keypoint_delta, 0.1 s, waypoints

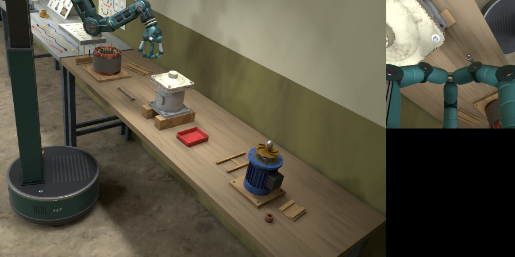R -119 680 1783, 0 100 0, -87 0 49, 8, tips 0 -13 136, 10 6 136, -10 6 136. Base. Camera 986, 7 51 86, 99 -13 0

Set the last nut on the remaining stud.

R528556472491501502507501499t500507496i489494491m511493491 B499500500
